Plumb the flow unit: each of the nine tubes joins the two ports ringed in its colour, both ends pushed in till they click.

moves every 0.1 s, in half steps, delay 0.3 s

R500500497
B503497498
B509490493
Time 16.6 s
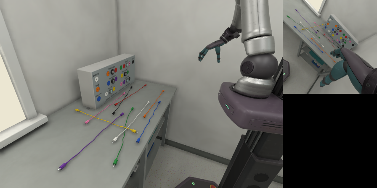C527 R619557492500600500402500519096t515488623i521606624m504606625r487607622l472604602e608460426

B518480487
R497500505 B527470480
B535462475
B541456470
B544452468
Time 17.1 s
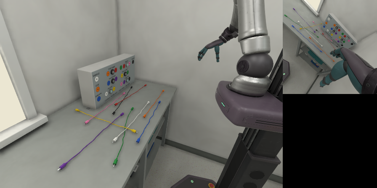C527 R619557497500600500402500522096t515488623i521606624m504606625r487607622l472604602e607460430

B544450467
B543451468
B540455469
B535461473
B528469478
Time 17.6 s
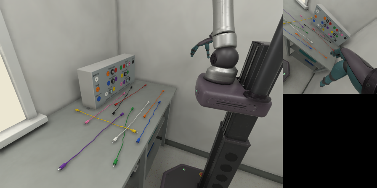C527 R614557527500600500405500532096t515488623i521606624m504606625r487607622l472604602e596460459

B520478485
B511488492
R502498494
hold
hold
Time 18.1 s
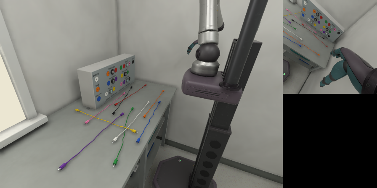C527 R615557548500600499408500540096t515488623i521606624m504606625r487607622l472604602e591460484

hold
hold
hold
hold
hold
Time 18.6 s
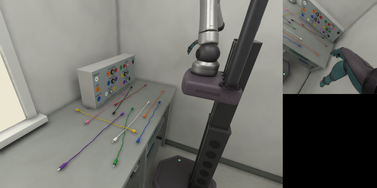C527 R615557547500600500408500540096t515488623i521606624m504606625r487607622l472604602e590460485

R500500497
R500508497e500510500
R498524499e500526500
R500544497e500544503
R500558500e501554506
R501562498e501556506
